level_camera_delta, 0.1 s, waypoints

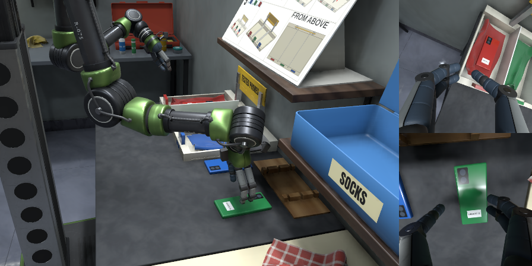R 129 570 761, 13 99 3, 28 -1 -96, 78, tips 0 -48 146, 12 47 146, -12 47 147. L -127 461 1459, 48 87 12, 52 -17 -84, 21, tips 0 20 145, 12 -18 146, -12 -18 146. Base. Camera 625, 2 47 88, 100 -3 0

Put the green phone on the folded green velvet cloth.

R507509489499500500501t500500500i500499500m500499500 L500500500500501500501t500500500i500500500m500500500 B500500500
